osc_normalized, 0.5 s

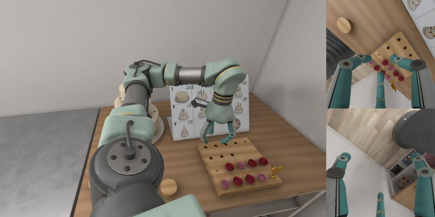R 386 -351 358, 0 0 -100, 0 100 0, 142, tips 0 -82 147, 71 41 147, -71 41 147. L 361 388 182, -4 -9 -99, 37 92 -10, 50, tips 0 33 146, 28 -16 147, -28 -17 147. Base. Head 70 37. Camera 54 82 611, 27 75 -60, 94 -34 0

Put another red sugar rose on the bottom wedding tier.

[0.000, -0.003, -0.001, 0.000, 0.000, 0.000, -1.00, 0.000, 0.000, 0.000, 0.000, 0.000, 0.000, 0.000, 0.000, 0.000, 0.309, -0.316, -0.443, -0.003, -0.002, -0.180, 0.29, 0.000, 0.000, 0.000, 0.000, 0.000, 0.000, 0.000, 0.000, 0.000, 0.000, 0.000, 0.000, 0.000, 0.000]
